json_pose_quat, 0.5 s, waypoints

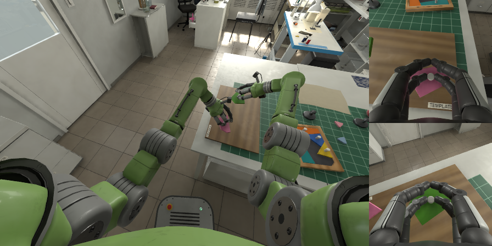R 713 -294 122, 47 57 -67, 77 -64 0, 0, tips 18 -7 146, 18 6 146, -18 14 146, -18 -13 147. L 527 -208 92, -16 -68 -71, -98 22 0, 0, tips 18 7 146, 18 -6 146, -18 -13 146, -18 15 146. Base. Camera 107 1 656, 57 3 -82, 5 -100 0
{"right": {"position": [0.713, -0.294, 0.122], "rotation": [0.170, -0.828, -0.390, -0.366], "gripper": 0.000, "thumb": [0.018, -0.007, 0.146], "index": [0.018, 0.006, 0.146], "middle": [-0.018, 0.014, 0.146], "ring": [-0.018, -0.013, 0.147]}, "left": {"position": [0.527, -0.208, 0.092], "rotation": [0.297, 0.577, -0.723, 0.236], "gripper": 0.000, "thumb": [0.018, 0.007, 0.146], "index": [0.018, -0.006, 0.146], "middle": [-0.018, -0.013, 0.146], "ring": [-0.018, 0.015, 0.146]}, "base": [0.000, 0.000, 0.000]}

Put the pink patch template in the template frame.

{"right": {"position": [0.712, -0.293, 0.122], "thumb": [0.018, -0.005, 0.145], "index": [0.018, 0.003, 0.144], "middle": [-0.018, 0.009, 0.145], "ring": [-0.018, -0.007, 0.145]}, "left": {"position": [0.553, -0.193, 0.121], "rotation": [0.253, 0.693, -0.612, 0.285], "thumb": [0.018, 0.006, 0.145], "index": [0.018, -0.002, 0.144], "middle": [-0.018, -0.008, 0.144], "ring": [-0.018, 0.010, 0.145]}}
